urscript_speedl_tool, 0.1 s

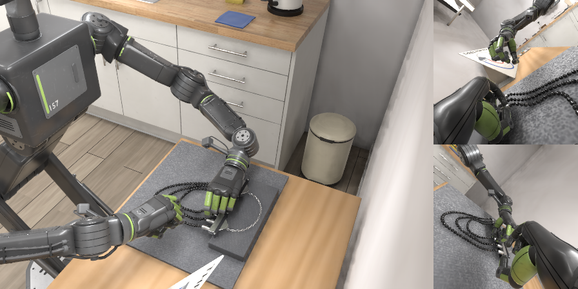R -89 755 610, 45 86 26, 58 -49 65, 9, tips 18 29 106, 17 65 108, 7 43 74, -10 40 66, -22 39 59. L 0 810 676, -23 84 -50, 32 55 77, 0, tips 18 -36 106, 19 -55 108, 7 -45 63, -10 -43 56, -22 -42 51. Base. Camera 830, 1 64 77, 100 -2 0

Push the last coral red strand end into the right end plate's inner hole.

speedl(in_tool([0.000, 0.000, 0.000, 0.00, 0.00, 0.00]), a=5) # right
rq_move(228) # right
set_thumb([0.000, 0.000, 0.000]) # right
set_index([0.000, 0.000, 0.000]) # right
set_middle([0.000, 0.000, 0.000]) # right
set_ring([0.000, 0.000, 0.000]) # right
set_little([0.000, 0.000, 0.000]) # right
speedl(in_tool([-0.018, -0.002, -0.001, 0.00, 0.00, 0.00]), a=5) # left
rq_move(255) # left
set_thumb([0.000, 0.000, 0.000]) # left
set_index([0.000, 0.000, 0.000]) # left
set_middle([0.000, 0.000, 0.000]) # left
set_ring([0.000, 0.000, 0.000]) # left
set_little([0.000, 0.000, 0.000]) # left
set_base([0.000, 0.000, 0.00])
